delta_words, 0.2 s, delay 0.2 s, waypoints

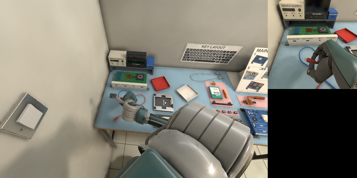R -70 654 375, -47 84 27, 48 -2 88, 1, tips 18 34 106, 18 56 109, 6 44 66, -10 42 59, -21 41 53. Base. Head -42 55. Camera 719, 0 82 57, 100 0 0

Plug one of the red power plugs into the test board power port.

R right 19 down 2 away 15 tipnear 1 cw 18 close 1t501502499i501495497m500500500r500500500l500499500 B500500500 E503500
